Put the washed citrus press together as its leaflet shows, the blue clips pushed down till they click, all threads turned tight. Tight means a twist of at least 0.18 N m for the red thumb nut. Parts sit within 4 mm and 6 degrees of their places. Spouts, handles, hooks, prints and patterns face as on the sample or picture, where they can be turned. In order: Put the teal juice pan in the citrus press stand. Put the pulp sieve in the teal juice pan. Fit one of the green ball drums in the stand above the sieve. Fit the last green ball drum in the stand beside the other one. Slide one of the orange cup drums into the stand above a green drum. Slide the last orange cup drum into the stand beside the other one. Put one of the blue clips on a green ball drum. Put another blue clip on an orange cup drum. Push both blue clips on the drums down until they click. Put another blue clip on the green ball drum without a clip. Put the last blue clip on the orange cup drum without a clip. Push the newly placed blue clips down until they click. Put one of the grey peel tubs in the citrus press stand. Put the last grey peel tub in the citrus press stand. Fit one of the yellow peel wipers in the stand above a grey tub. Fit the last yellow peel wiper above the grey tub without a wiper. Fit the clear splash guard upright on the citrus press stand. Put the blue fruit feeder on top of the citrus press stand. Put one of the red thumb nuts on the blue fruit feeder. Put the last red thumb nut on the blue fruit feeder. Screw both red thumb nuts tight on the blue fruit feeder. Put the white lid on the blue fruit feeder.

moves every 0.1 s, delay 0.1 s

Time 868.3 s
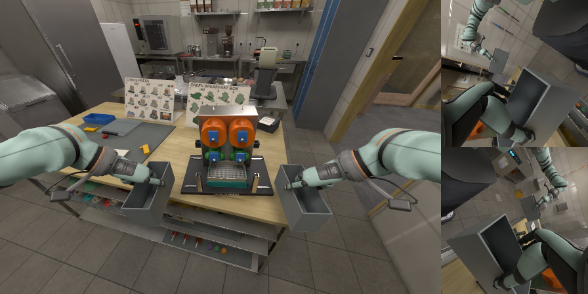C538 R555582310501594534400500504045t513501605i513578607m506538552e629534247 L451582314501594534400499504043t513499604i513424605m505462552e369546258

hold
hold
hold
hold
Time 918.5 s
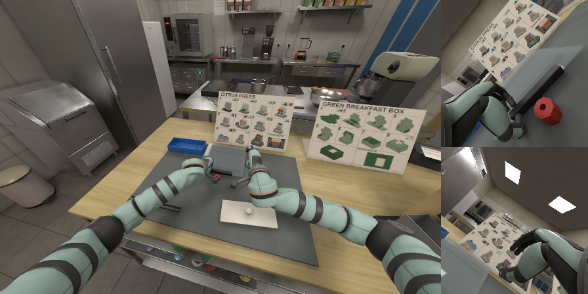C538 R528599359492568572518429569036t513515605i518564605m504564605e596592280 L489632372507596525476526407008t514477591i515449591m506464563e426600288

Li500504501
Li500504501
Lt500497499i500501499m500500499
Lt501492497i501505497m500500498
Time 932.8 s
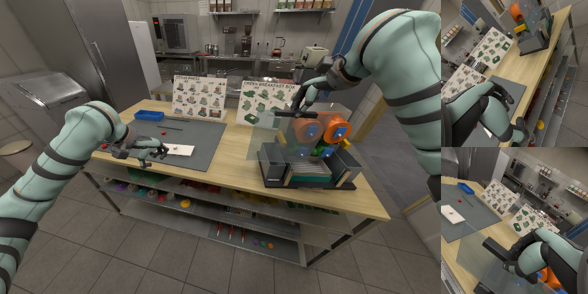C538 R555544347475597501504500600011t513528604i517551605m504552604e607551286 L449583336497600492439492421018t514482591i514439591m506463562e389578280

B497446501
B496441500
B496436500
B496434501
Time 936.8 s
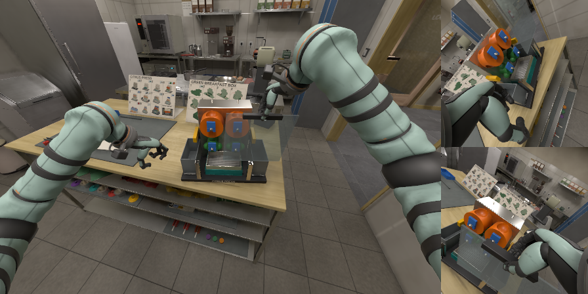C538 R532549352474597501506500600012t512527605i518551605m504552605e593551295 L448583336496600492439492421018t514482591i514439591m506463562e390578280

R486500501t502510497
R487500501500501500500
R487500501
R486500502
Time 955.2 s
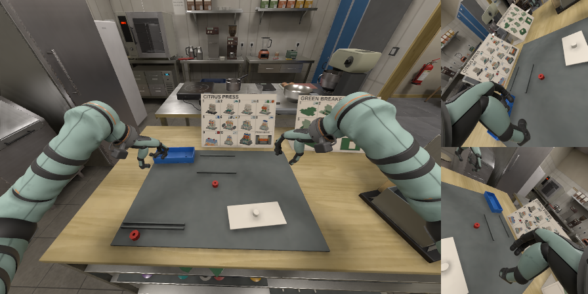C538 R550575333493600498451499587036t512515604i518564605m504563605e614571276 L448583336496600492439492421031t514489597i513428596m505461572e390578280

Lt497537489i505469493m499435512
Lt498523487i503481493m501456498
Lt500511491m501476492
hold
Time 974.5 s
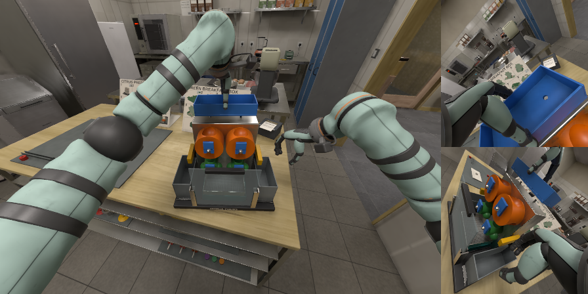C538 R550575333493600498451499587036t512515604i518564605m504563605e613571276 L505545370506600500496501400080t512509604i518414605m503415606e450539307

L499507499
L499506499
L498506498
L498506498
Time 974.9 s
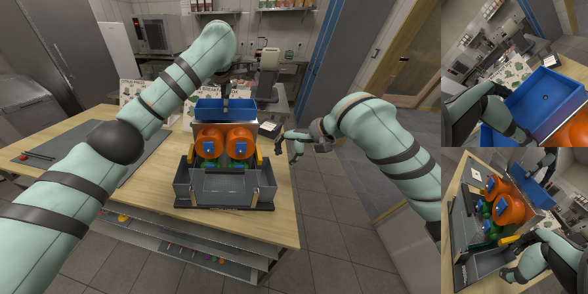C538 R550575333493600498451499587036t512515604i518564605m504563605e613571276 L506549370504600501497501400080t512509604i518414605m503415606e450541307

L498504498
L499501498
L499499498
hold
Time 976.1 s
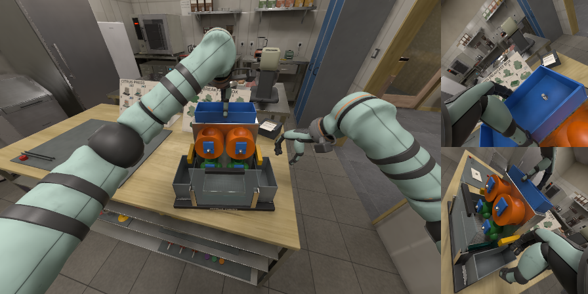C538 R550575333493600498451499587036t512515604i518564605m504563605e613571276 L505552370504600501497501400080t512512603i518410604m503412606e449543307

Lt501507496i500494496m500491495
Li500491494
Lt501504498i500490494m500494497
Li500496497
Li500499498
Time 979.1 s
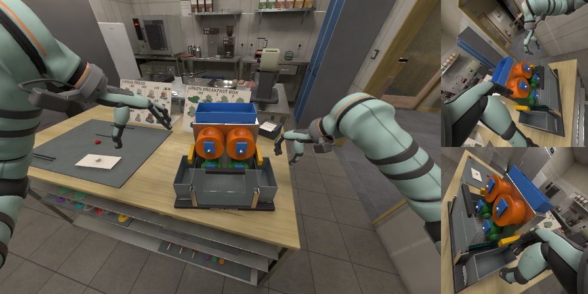C538 R550575334493600498451499587036t512515604i518564605m504563605e614572276 L459545320500600501427501432080t513518599i517407603m503403602e395555291

hold
hold
hold
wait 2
B497501500
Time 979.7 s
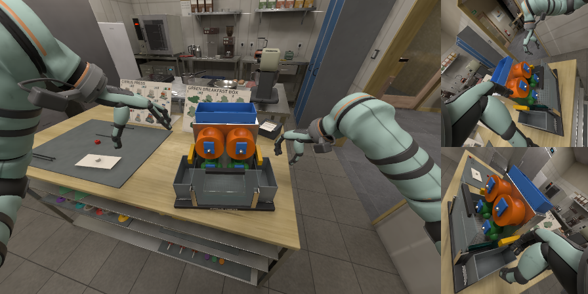C538 R550575334493600498451499587036t512515604i518564605m504563605e614572276 L459545320500600500427500432080t513518599i517407603m503403602e394554291

B488503500
B475505500
Li500497498 B463508500
Li500497498 B453511500
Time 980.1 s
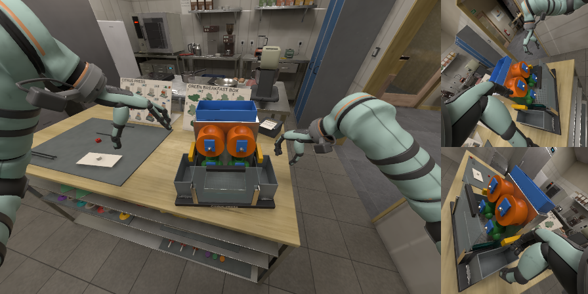C539 R550576332493600497451499587036t512515604i518564605m504563605e613571273 L459545319500600499427499432080t513518599i517407602m503403602e393554288

L498497494i500497498 B445513500
B441513499
B441513499
B444513500
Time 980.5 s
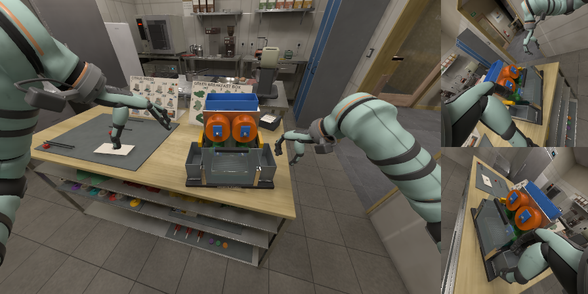C538 R550575333493600498451498587036t512515604i518564605m504563605e614571276 L459544319500600500427500432080t513518599i517407603m503403602e394554291

B449512500
B457510500
B467507500
B480504500
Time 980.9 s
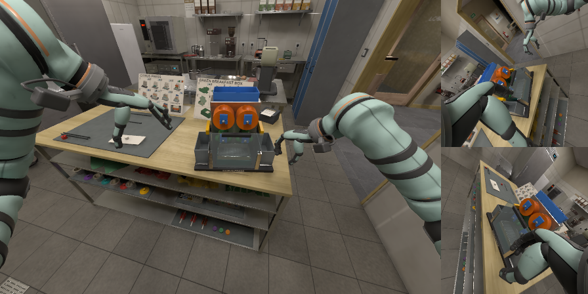C538 R550575334493600498451498587036t512515604i518564605m504563605e614572278 L459545321500600500427500432080t513518599i517407603m503403602e395555292

B493502500
B502507503
B507516507
B512527511
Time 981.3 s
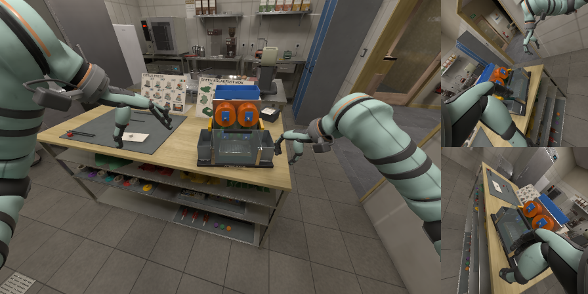C538 R550575335493600498451498587036t512515604i518564605m504563605e612572278 L459545321500600500427500432080t513518599i517407603m503403602e394555293

B515537515
B518546518
Li501497498 B520553521
Li501497498 B522557523
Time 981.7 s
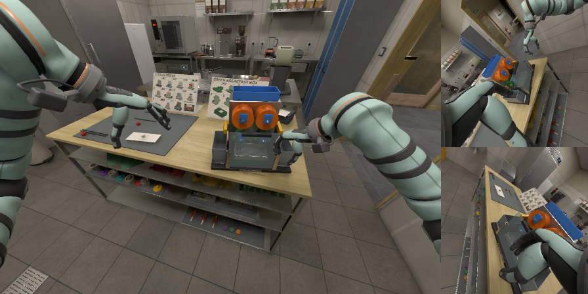C538 R549575334493600498451498587036t512515604i518564605m504563605e612571277 L458545320500600500427500431080t513518599i517407602m503403602e393555291

Li500497498 B524559524
Li500497497 B524560524
B523558523
B521554522
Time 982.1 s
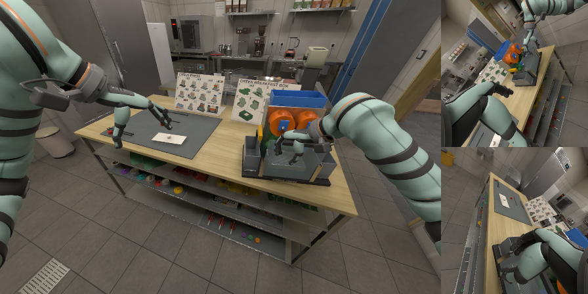C538 R550575334493600498451499587036t512515604i518564605m504563605e613572276 L459545320500600500427500432080t513518599i518407603m503403602e394554291

B519549520
B516542517
B513532513
B509522509
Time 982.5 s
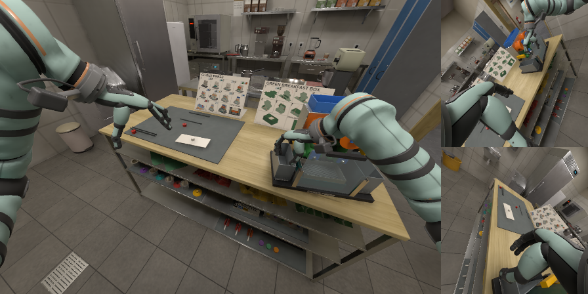C538 R551575333494600498451499587036t512515604i518564605m504563605e615571276 L459545320500600500427500432080t513518599i518407603m503403602e396554290

B504511505
B503505502
B506509504
Li500497498 B512519508
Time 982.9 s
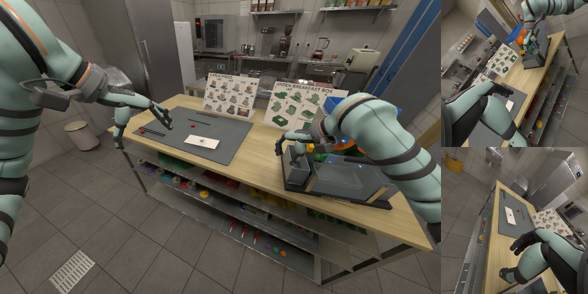C538 R551575333493600498451499587036t512515604i518564605m504563605e615572276 L460545320500600500427500432080t513518599i518407602m503403602e395554291

Li500497498 B519529513
Li500497498 B524537516
B528544519
B532549522
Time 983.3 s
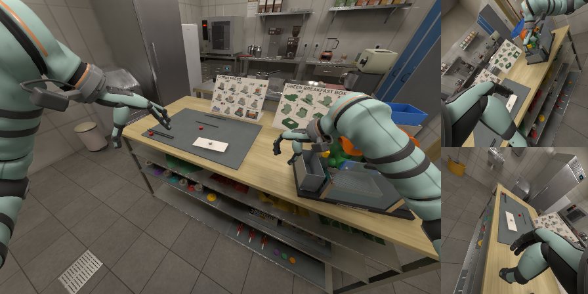C538 R549575334493600498451499587036t512515604i518564605m504563605e611572278 L458545321500600500427500432080t513518599i517407603m503403602e393555291

B534552524
B534554524
B534554524
B533552523
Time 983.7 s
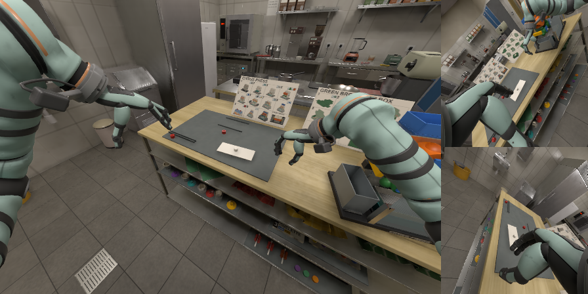C538 R550575334493600498451499587036t512515604i518564605m504563605e613572276 L459545320500600500427500432080t513518599i517407603m503403602e394554291

B530548521
B526542518
B522534516
B517526512
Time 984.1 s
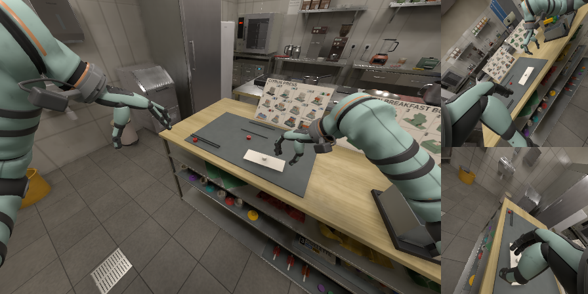C538 R551575333494600498451499587036t512515604i518564605m504563605e613571277 L459545319500600500427500432080t513518599i517407603m503403602e394554290

B511517507
B505507503
B506499502
Li500497498 B515493502
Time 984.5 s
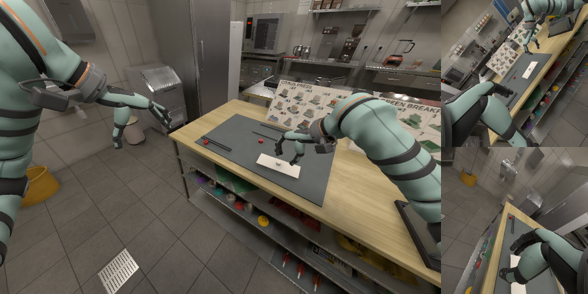C538 R551575333494600498451499587036t512515604i518564605m504563605e615571275 L460545319500600500427500432080t513518599i517407602m503403602e396554290

Li500497498 B527489503
Li500497498 B538486504
B548483505
B554480506
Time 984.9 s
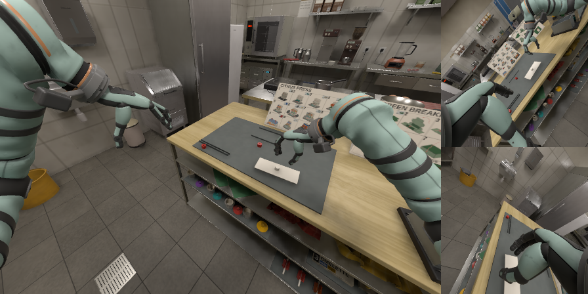C538 R550575335493600498451498587036t512515604i518564605m504563605e613572279 L459544321500600500427500432080t513518599i517407603m503403602e395555294

B557479506
B557479506
B555480506
B550481506
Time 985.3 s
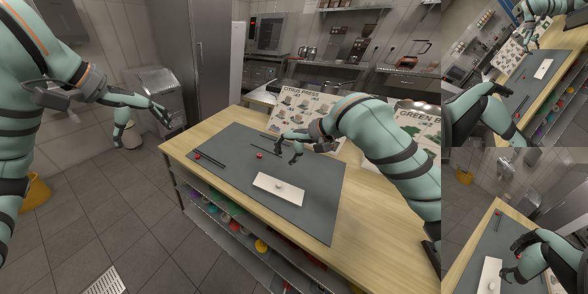C538 R550575334493600498451499587036t512515604i518564605m504563605e613572276 L459545320500600500427500432080t513518599i517407603m503403602e394554290

B543484505
B534487504
B523491502
B511496501
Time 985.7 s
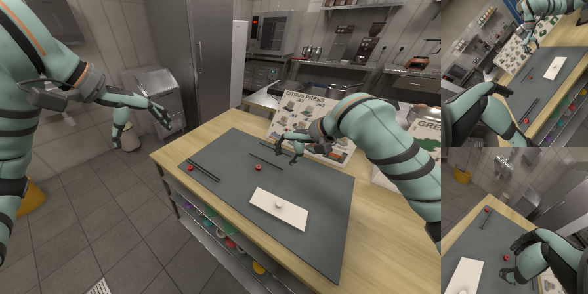C538 R550575333493600497451499587036t512515604i518564605m504563605e613571274 L459545319500600500427500432080t513518599i517407603m503403602e394554289

hold
hold
hold
hold
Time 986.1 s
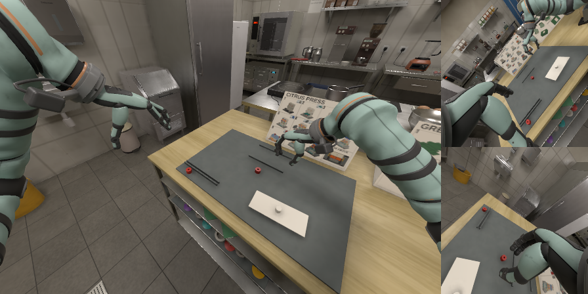C538 R550575333493600498451498587036t512515604i518564605m504563605e614571276 L459544319500600500427500432080t513518599i517407602m503403602e394554291

Li501497498
Li501497498
Li500497498
hold
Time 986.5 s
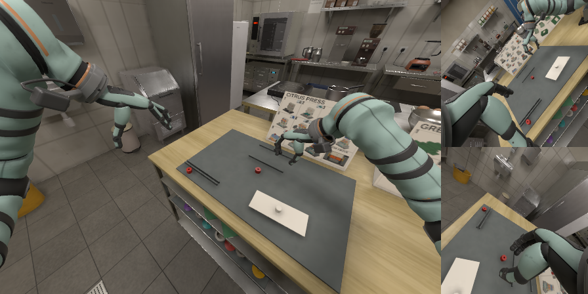C538 R550575334493600498451499587036t512515604i518564605m504563605e613572276 L459545320500600500427500432080t513518599i518407603m503403602e394554290

hold
hold
Li500497498m500503500
Lt500498501i499499499m500517499
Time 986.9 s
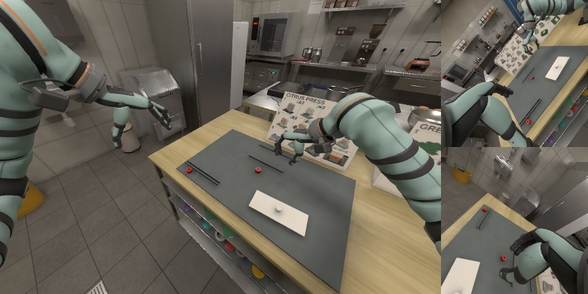C538 R550575334493600498451499587036t512515604i518564605m504563605e614572277 L459545320500600500427500432080t513518599i517407603m503403602e394554291

Lt500495503i497502501m501546489
Lt500494504i496503501m502553470
Lt500494503m502538466
hold
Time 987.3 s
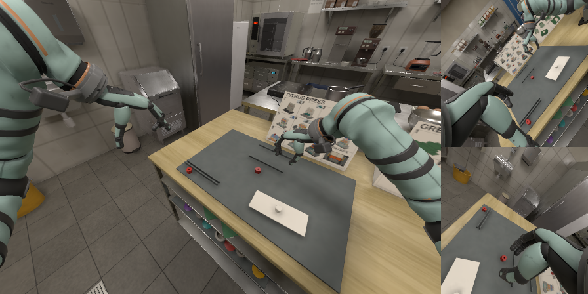C538 R550575334493600498451499587036t512515604i518564605m504563605e614572276 L459545320500600500427500432073t513514602i515409603m504448590e394554291

hold
Lm500502494
Lm500500495
Rt500499501i499502501m500499500 Lt500501500
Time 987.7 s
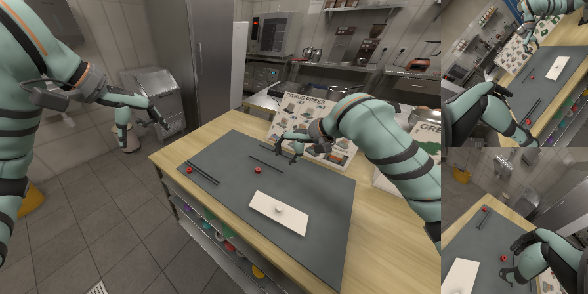C538 R550575334493600498451499587036t512515604i518564605m504563605e614572276 L459545320500600500427500432060t513510603i513411604m505464566e394554291

Rt500493501i498509501m500488493
Rt500484501i497517500m500479480
Rt500479499i496520498m501476467
Rt501482498i497516497m502487469
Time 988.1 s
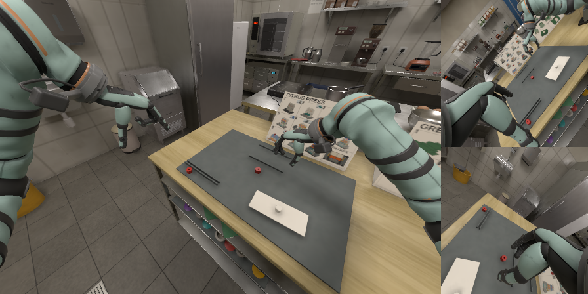C538 R550575334493600498451499587042t512508605i516574607m503551596e614572276 L459545320500600500427500432061t513511603i513411604m505463562e394554291

Ri498508498m501494481
Rm500499491
Rm500499495
Rt500501500i500499500m500500497 Lt500498501i500501501
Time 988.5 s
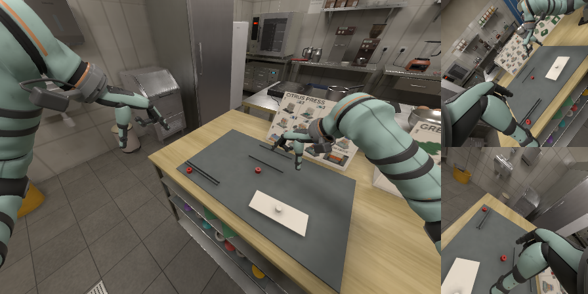C538 R550575334493600498451499587060t513490604i513589604m505536566e614572276 L459545320500600500427500432061t513511603i513411604m505463562e394554291

R500501501t500506501i500494502 L500503503500497500500t500492502i500507502
R499504505t500511501i500489501 L501510509500493500500t500487501i500511501
R498508511500500499500t500514501i500485501 L501519516500489500500t500488501i500514501
R498512516t499512500 L501526521500485500500t500490500i500512500e508522503
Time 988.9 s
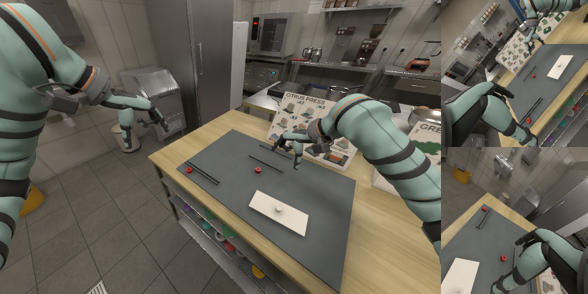C538 R550576335493600498451499587051t513496604i513583606m505536563e613573277 L459547322500600500431500428050t513503605i513418605m505463562e395556291

R497515519501501499500t499511500i500490500 L501529524501483500500t500491500i500512500
R497517521 L502530525501482500500t500490500i500510500
R497518521501501499500t500504500m500500499 L502531525500482500500t500491500i500505500
R497518522501501498500t500501500m500500499 L502530525501482500500t500502500e515525504
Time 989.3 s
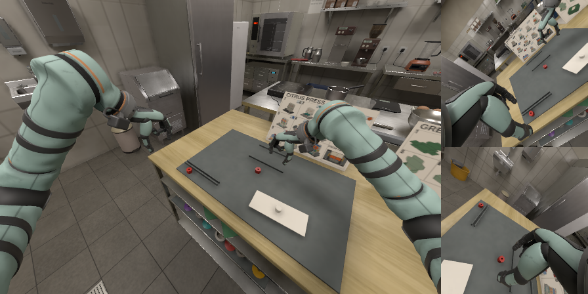C538 R549583343495600498452499588030t512510605i513569606m505536563e608577280 L460560333500600499450500413030t513491605i513433605m505463562e398565292

R496518522t500503500i500496500m501500500 L502530526501482500500t500492499i501512498m500500499e517526504
R496518522501500499500t500503500m500500501 L502530526501482500500t500499500i500502500m500501500e517523503
R497518523502500498500t500501500 L501530525501482501500t500498499i500501500e517520502
R497518522t501506499i501493499m500500499 L501530525501482501500t499500500i499495501m500500501e518519502
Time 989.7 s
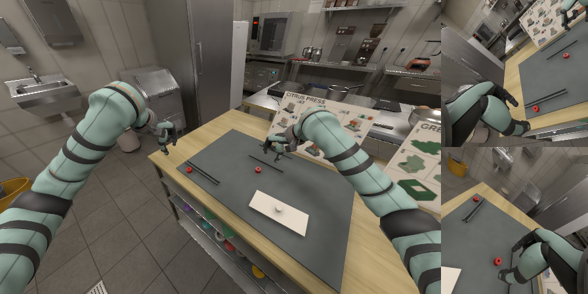C538 R548592354497600498452500588025t512513605i513565606m506536562e601581283 L461574344501600499475500403020t513485605i514441605m505463562e404575293

R497518521501501499500t500502500i500499500m500500499 L502530525501482500500e519518502
R497519520501501499500i500501500m500501500 L502530525501482500500e520516503
R497520518501501499500m500500501 L502530526501482500500
R498522515501501499500 L502531526501482500500
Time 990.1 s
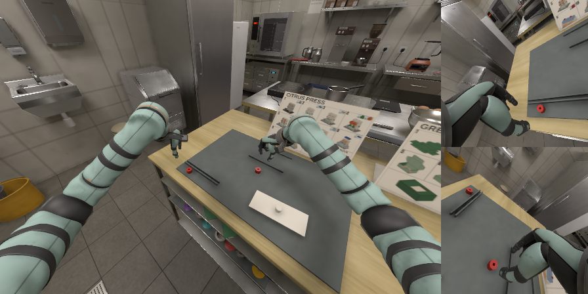C538 R547601364499600499453500588021t513516605i513562606m505537562e594584286 L462588356500600499502499400022t512485605i513437606m505463563e412582294

R499523511 L501532524501483501500
R499523507 L501535522501484501500
R499523504 L501538518501487500500
R500522501 L501541512501491500500
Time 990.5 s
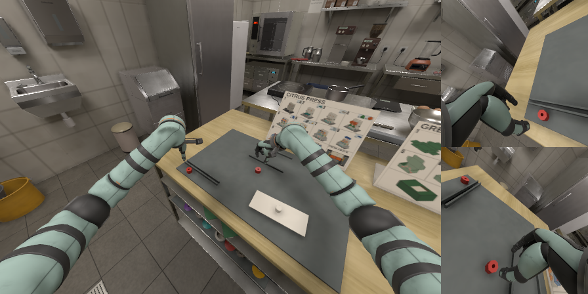C538 R546612369499600499454500589022t513515605i513563606m505537563e589587286 L462603367500600499528499404022t512485605i513436606m505463563e420586295

R499517500 L500536505501495500500
R499511499 L500527501
R500505498 L500515499
L499505499
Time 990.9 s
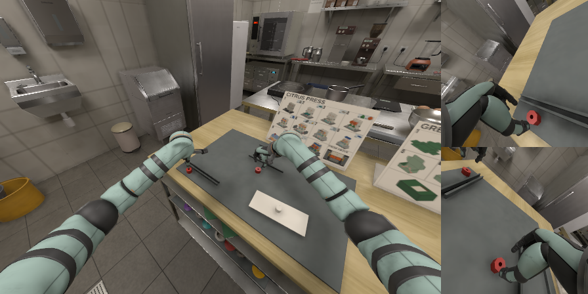C538 R546620370499600500454500589022t512515605i513563606m505537563e588591285 L463619371500600500536500407022t512485605i513436606m505463563e423590293

R500498499
hold
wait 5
R499498499
hold
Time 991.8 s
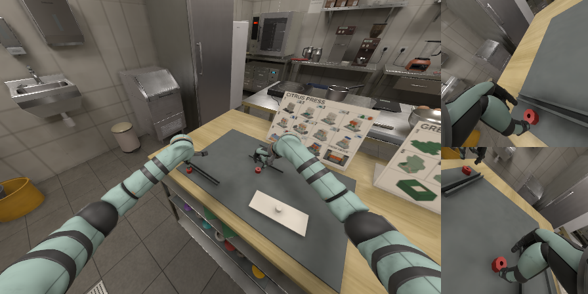C538 R546621370500600500454500589022t512515605i513563606m505537563e588591285 L463621371500600500536500407022t512485605i513436606m505463563e423591293

hold
R500507499 L501507498
R500515500501500499500 L501516498500499500500
R500518500 L500518499
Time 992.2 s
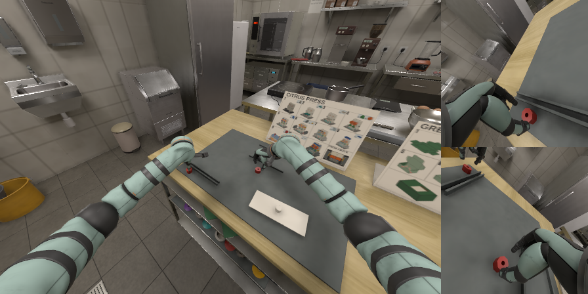C538 R546623370500600500454500589022t512515605i513563606m505537563e587591285 L463623371500600500536500407022t512485605i513436606m505463563e423592293

R500516499 L500516499
R500509498 L500509498
hold
hold
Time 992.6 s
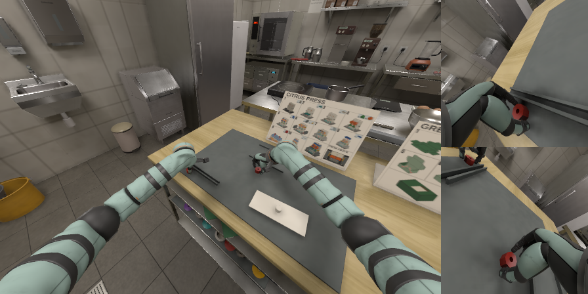C538 R546629370500600500454500589022t512515605i513563606m505537563e586594283 L463629371500600500537500407022t512485605i513436606m505463563e423594291

hold
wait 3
L500498500
hold
hold
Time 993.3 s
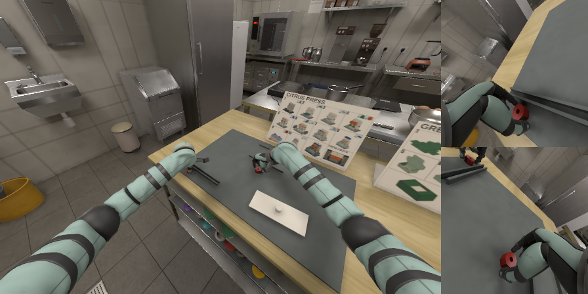C538 R546629371500600500454500589022t512515605i513563606m505537563e586594283 L463629371500600500537500407022t512485605i513436606m505463563e424594292

hold
Rt500506500i499495500 Lt500494500i500506500
hold
Rt500506500i500494500 Lt500494500i500507500
Rt500505500i500494500 Lt500495500i500507500
Rt500505500i500494500 Lt500495500i500507500
